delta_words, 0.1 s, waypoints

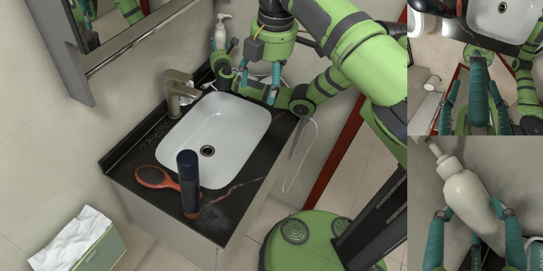R 46 656 1068, -9 0 100, 100 0 9, 69. L 123 405 491, 0 100 0, -20 0 98, 73. Camera 791, -1 75 66, 100 1 0

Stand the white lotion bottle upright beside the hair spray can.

R up 35 near 5 tipaway 0 close 12 L down 1 tipaway 0
